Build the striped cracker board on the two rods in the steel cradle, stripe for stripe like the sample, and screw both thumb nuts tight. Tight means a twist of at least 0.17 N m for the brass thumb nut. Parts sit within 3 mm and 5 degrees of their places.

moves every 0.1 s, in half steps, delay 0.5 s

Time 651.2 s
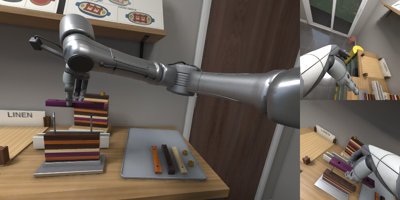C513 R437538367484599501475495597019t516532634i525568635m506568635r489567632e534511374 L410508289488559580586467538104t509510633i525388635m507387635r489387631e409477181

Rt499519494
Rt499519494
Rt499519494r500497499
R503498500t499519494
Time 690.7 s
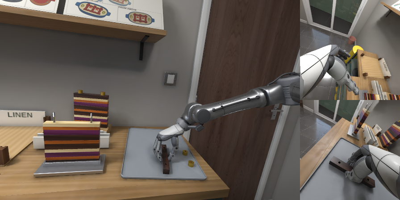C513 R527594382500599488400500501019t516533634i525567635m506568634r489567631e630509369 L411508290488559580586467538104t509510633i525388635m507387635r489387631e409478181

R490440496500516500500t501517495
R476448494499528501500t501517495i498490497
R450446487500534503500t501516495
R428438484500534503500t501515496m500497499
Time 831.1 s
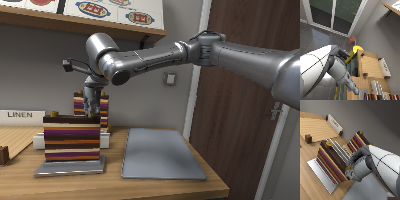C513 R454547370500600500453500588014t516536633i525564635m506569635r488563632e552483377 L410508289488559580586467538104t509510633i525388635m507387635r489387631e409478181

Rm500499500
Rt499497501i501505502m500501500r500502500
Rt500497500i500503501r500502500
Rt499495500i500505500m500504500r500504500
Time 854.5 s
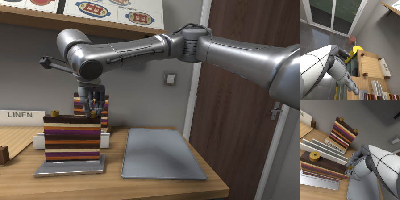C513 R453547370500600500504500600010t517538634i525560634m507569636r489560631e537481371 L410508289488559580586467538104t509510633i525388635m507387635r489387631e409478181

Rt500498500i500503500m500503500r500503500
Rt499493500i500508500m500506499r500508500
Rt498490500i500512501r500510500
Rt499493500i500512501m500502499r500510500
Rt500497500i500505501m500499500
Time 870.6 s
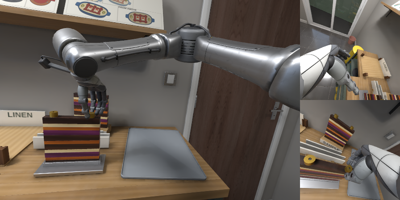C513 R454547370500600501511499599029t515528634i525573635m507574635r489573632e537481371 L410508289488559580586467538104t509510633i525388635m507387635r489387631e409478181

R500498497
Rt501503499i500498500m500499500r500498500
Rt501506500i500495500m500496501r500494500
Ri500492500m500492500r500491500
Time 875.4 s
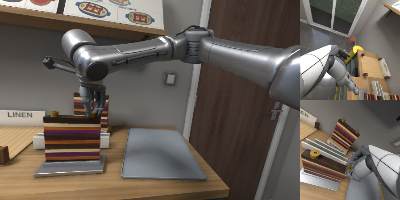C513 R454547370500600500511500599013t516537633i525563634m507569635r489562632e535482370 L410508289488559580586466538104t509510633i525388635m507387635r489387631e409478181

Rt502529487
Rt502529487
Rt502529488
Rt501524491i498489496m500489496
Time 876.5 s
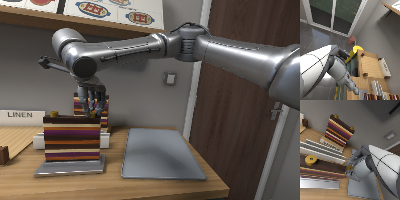C513 R454547370500600500515500599015t516535634i525564635m506570635r489562632e535481370 L410508289488559580586467538104t509510633i525388635m507387635r489387631e409478181

Rt499492500i499509500m500505500r500510500
Rt499494500m500502500r500508500
Rt500498500i500502500m501499500
hold
hold
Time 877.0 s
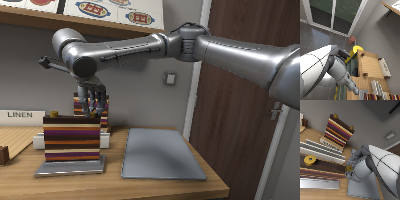C513 R454547370500600500516500599022t516532634i525568635m506573635r489567632e535481370 L410508289488559580586467537104t509510633i525388635m507387635r489387631e409478181

R504498501500460500500
R506498500500420500500
R510500501500402503500e587506538
R510498501500406503500
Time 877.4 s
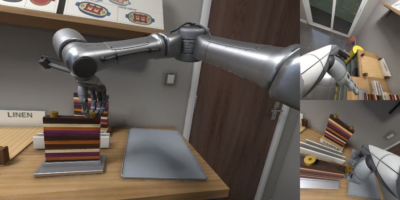C513 R454547370500600500516500599032t515526634i525575635m506575635r489574632e535481370 L410508289488559580586467538104t509510633i525388635m507387635r489387631e409478181

R506498500499438501500
R501498499499474501500
hold
R501498499m500498500r500498500
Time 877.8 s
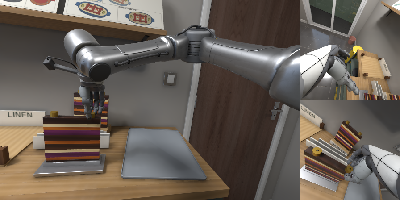C513 R454547370501600500480500598032t515527634i525574635m507575635r489574632e541482373 L410508289488559580586466537104t509510633i525388635m507387635r489387631e409478181

Rt501504500i500496500m500495500r500494500
Rt501508501i500492501m500492500r500491500
Rt502510501i500490500m500490500r500494500
Rt502510501i500495500m500495500r500494500
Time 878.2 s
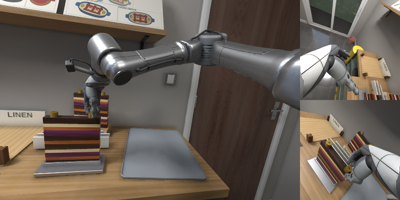C513 R454547370501600501446500584032t515527634i525574635m507575635r489574632e553482377 L410508289488559580586467538104t509510633i525388635m507387635r489387631e409478181

Rt500499500i500498500m500495500r500495500
Rt501512495i499492497m499497498r500495500
Rt502524491i498485495m499494497
R501500499500506500500t503529489i498484494m499493496
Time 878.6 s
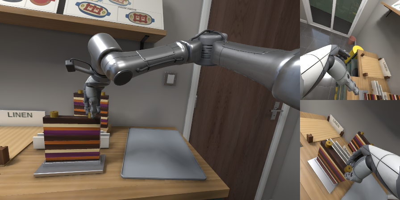C513 R455547370500600500447500584019t516533635i525568636m507567635r489567632e553482377 L410508289488559580586467538104t509510633i525388635m507387635r489387631e409478181

R501498499500542500500t503527490
R501498499500580500500t502524491i497486495m500494497e425492473
R499498499500600500500t502526490i496484494m500493497
R497498497501598499500t503529488i496483493
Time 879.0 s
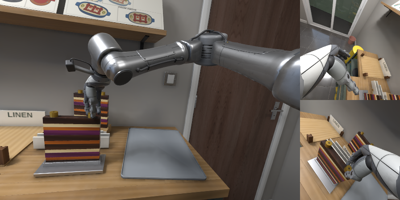C513 R455547370500600500447500585015t516534634i525566635m506565635r489561632e553482377 L410508289488559580586467538104t509510633i525388635m507387635r489387631e409478181

R498498496501564499500t503529488i496481493
R501498499501528499500t502527488m501492496
Rt502527488m501489495
Rt502527489
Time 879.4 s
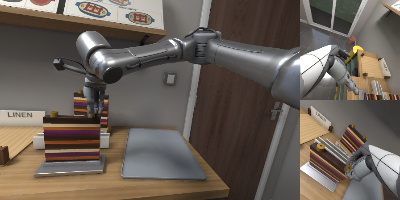C513 R455547370500600500480500598013t516536634i526566636m506564634r489561632e546482375 L411508289488559580586467538104t509510633i525388635m507387635r489387631e409478181

Rt502526489m500489496
Rt502526489
Rt501514495i498491497m500494498
Rt500501500i500501500m501500500
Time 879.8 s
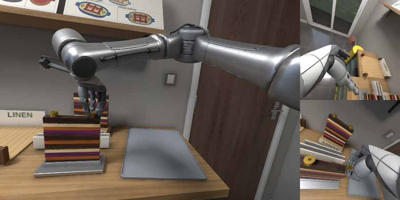C513 R454547370500600500518500598013t516537633i526566636m506567635r489561632e535482370 L410508289488559580586467538104t509510633i525388635m507387635r489387631e409478181

Rt500499500m500501500r500501500
hold
R503500500500500500500t500500499i499500500m500501500r500502500
Ri500501500m500502500r500502500
Rt499496500i500505500m500506500r500506500
Rt499493500i499509499m500509499r500509500
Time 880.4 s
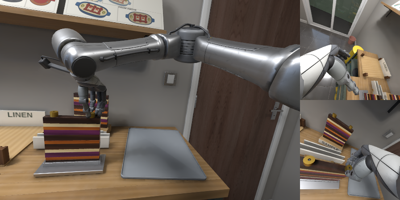C513 R454547370500600500518500598015t516535634i527566636m506567635r489561632e534482370 L410508289488559580586467538104t509510633i525388635m507387635r489387631e409478181

Rt499492501m500506500r500509500
Rt499496500i499503500m500501500r500508500
Rr500504500
Ri499498500
hold
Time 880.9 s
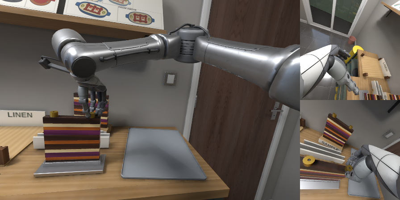C513 R454547370500600500518500598022t516532634i527570636m506571635r489566632e534482370 L410508289488559580586467538104t509510633i525388635m507387635r489387631e409478181

hold
hold
R503498500500466500500e525498511
R503498500500432500500
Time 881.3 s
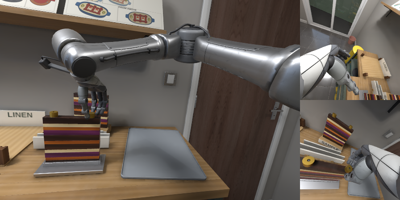C513 R454547370500600500518500598032t515527634i525575635m506574635r489575632e534482370 L410508289488559580586467538104t509510633i525388635m507387635r489387631e409478181

R507496501499414501500
R507498501499418501500e573506530
R506498500500448503500
R504498498500480503500
R501498499499496501500
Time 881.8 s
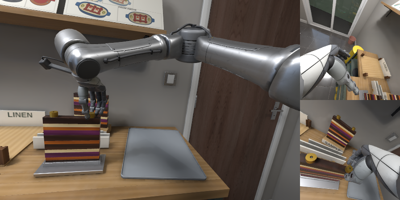C513 R454547370501600500503500600031t515527634i525574635m506574635r489575632e536482371 L410508289488559580586466537104t509510633i525388635m507387635r489387631e409478181

Rm500499500r500497500
Rt500503500i500496500m500496500r500494500
Rm500496500
Ri500496500m500496500r500494500
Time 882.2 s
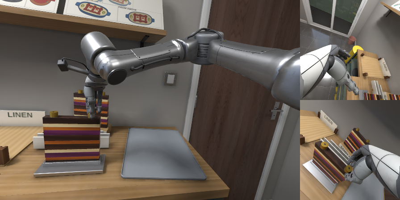C513 R455547370500600501459499591031t515527634i525574635m506574635r489575632e549482376 L411508289488559580587467538104t509510633i525388635m507387635r489387631e409478181

Rt500503500i500496500m500496500r500494500
Ri500496500m500496500r500494500
Rt500503500i500496500m500496500r500495500
Rt500503500i500496500m500496500
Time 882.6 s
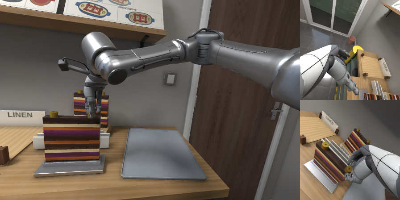C513 R454547370500600500458500591026t515529634i525571635m506571635r489570632e550482376 L410508289488559580586467538104t509510633i525388635m507387635r489387631e409478181

Rt501503500i500501500m500495500
Rt500499500m500495500
Rt501511497i499493498m500498499r500499500
Rt502521493i499487496m500495497
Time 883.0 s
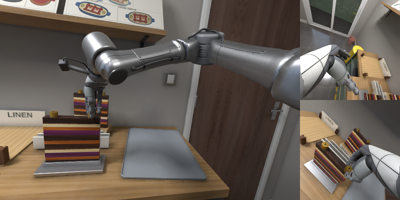C513 R454547370500600500458500591019t515531634i525567635m506566635r489563632e550482376 L410508289488559580586467538104t509510633i525388635m507387635r489387631e409478181

R501500499500504500500t501516496i499491498m500497498
R501500499500526500500t501517495i499490497m500495498
R501498499500552500500t502520493i498488496m500494497
R500500497500566500500t502523492i498486495m500493497
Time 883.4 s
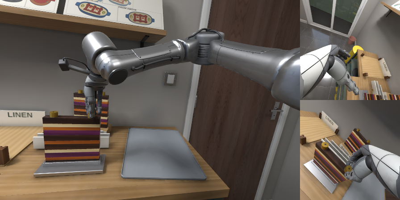C513 R454547370500600500458500591017t515532634i525567635m506564636r489561632e550482376 L410508289488559580586467538104t509510633i525388635m507387635r489387631e409478181

R500500497501564499500t503526490i497485494m500491496e436496472
R501498499501542499500t503529489i497484494m499489495
Rt503530487m499488494
R506498500500504500500t503530488m499487494
